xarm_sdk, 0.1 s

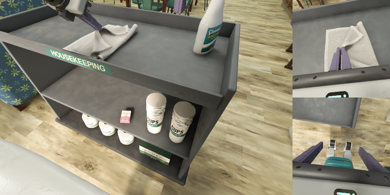R 372 21 1088, 0 0 -100, 0 -100 0, 128. L 617 486 914, 71 -1 -71, -1 -100 0, 5. Camera 142 34 1140, 62 30 -72, 43 -90 0
right.set_servo_cartesian([372.0, 21.2, 1088.4, -179.9, 0.0, 0.0])
right.set_gripper_position(850)
left.set_servo_cartesian([616.6, 485.8, 914.4, 179.8, -44.9, -0.4])
left.set_gripper_position(30)

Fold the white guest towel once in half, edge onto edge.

right.set_servo_cartesian([372.0, 21.3, 1088.3, -180.0, 0.0, 0.0])
left.set_servo_cartesian([616.6, 521.6, 908.8, 180.0, -44.9, -0.4])
left.set_gripper_position(42)
